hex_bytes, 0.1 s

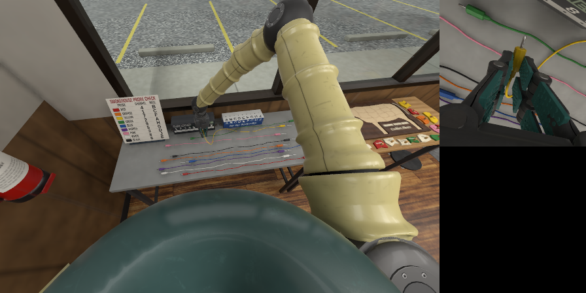R -106 731 615, 0 100 0, 94 0 33, 12. Base. Head -6 55. Camera 826, 0 82 57, 100 0 0

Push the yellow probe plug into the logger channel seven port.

86081C8887F1817869FFF800800800800800
